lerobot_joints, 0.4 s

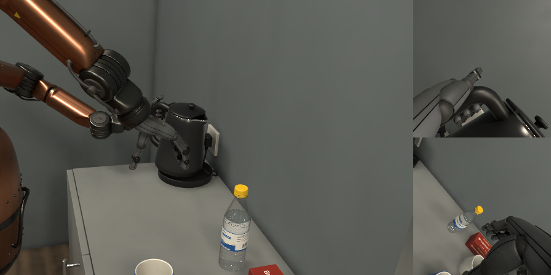R joints 0 11 -27 114 22 15 -50, 466 -358 305, 1 0 -100, 100 0 1, 81, tips 13 -11 103, 18 89 104, 3 90 106, -11 90 102. L joints 60 94 59 97 -50 -51 34, 644 194 197, 77 -61 17, -62 -79 -1, 0, tips 52 -82 67, 18 -35 70, 4 -38 66, -10 -38 62. Torso joints 249. Camera 237 -1158 725, 35 85 -39, 94 -34 9
{"right_j1.pos": -0.1, "right_j2.pos": 11.0, "right_j3.pos": -27.3, "right_j4.pos": 113.9, "right_j5.pos": 21.7, "right_j6.pos": 15.2, "right_j7.pos": -50.3, "right_grip.pos": 100, "right_thumb_x.pos": 12.8, "right_thumb_y.pos": -10.6, "right_thumb_z.pos": 103.2, "right_index_x.pos": 17.8, "right_index_y.pos": 89.1, "right_index_z.pos": 104.2, "right_middle_x.pos": 3.0, "right_middle_y.pos": 90.0, "right_middle_z.pos": 105.7, "right_ring_x.pos": -10.7, "right_ring_y.pos": 89.7, "right_ring_z.pos": 102.4, "left_j1.pos": 60.0, "left_j2.pos": 94.3, "left_j3.pos": 59.3, "left_j4.pos": 96.6, "left_j5.pos": -49.8, "left_j6.pos": -51.5, "left_j7.pos": 33.8, "left_grip.pos": 0, "left_thumb_x.pos": 51.6, "left_thumb_y.pos": -81.8, "left_thumb_z.pos": 67.1, "left_index_x.pos": 18.1, "left_index_y.pos": -35.3, "left_index_z.pos": 70.5, "left_middle_x.pos": 4.0, "left_middle_y.pos": -37.5, "left_middle_z.pos": 65.9, "left_ring_x.pos": -9.9, "left_ring_y.pos": -38.4, "left_ring_z.pos": 61.8, "t1.pos": 249.5}

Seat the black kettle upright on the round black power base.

{"right_j1.pos": 0.0, "right_j2.pos": 10.8, "right_j3.pos": -27.2, "right_j4.pos": 114.1, "right_j5.pos": 21.8, "right_j6.pos": 15.1, "right_j7.pos": -50.5, "right_grip.pos": 100, "right_thumb_x.pos": 11.9, "right_thumb_y.pos": -11.6, "right_thumb_z.pos": 103.1, "right_index_x.pos": 17.7, "right_index_y.pos": 89.3, "right_index_z.pos": 104.2, "right_middle_x.pos": 3.0, "right_middle_y.pos": 90.1, "right_middle_z.pos": 105.7, "right_ring_x.pos": -11.2, "right_ring_y.pos": 90.2, "right_ring_z.pos": 101.7, "left_j1.pos": 60.2, "left_j2.pos": 94.5, "left_j3.pos": 59.7, "left_j4.pos": 97.1, "left_j5.pos": -50.2, "left_j6.pos": -51.8, "left_j7.pos": 34.5, "left_grip.pos": 0, "left_thumb_x.pos": 51.3, "left_thumb_y.pos": -81.9, "left_thumb_z.pos": 67.1, "left_index_x.pos": 18.7, "left_index_y.pos": -35.6, "left_index_z.pos": 64.0, "left_middle_x.pos": 4.0, "left_middle_y.pos": -38.1, "left_middle_z.pos": 63.1, "left_ring_x.pos": -10.0, "left_ring_y.pos": -38.2, "left_ring_z.pos": 59.8, "t1.pos": 249.7}
